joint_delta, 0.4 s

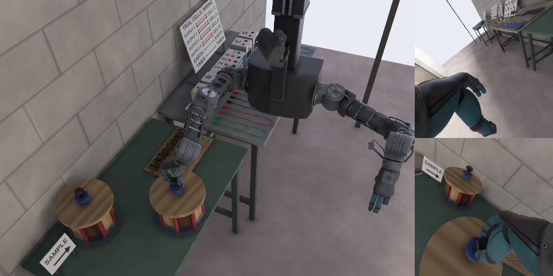R joints 107 7 -110 27 84 -109 109, 697 -256 242, 1 12 -99, -12 -99 -12, 29, tips 16 25 124, 24 69 125, 6 69 125, -11 42 56. L joints 66 70 -31 92 74 -92 9, 547 488 283, -3 2 -100, -100 4 3, 71, tips 15 -4 124, 24 -90 125, 6 -89 125, -10 -41 66. Torso joints 228. Base. Camera 1488 306 1434, -63 -32 -71, -39 92 -6

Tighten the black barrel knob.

R519559511614492536464509t500495500i500505500m500506500r500499500 L499500500501500500501499t500500500i500500500m499500500r500500499
